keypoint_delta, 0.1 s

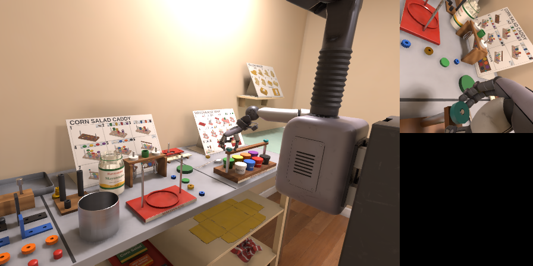R 164 314 1045, 2 100 0, -100 2 3, 38, tips 12 14 104, 20 64 106, 5 65 105, -8 34 55. Base. Camera 1317, 1 23 97, 100 -6 0

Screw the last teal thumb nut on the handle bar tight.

R500499499490500538503498463t500499500i500501500m500500500r500500500 B500500500
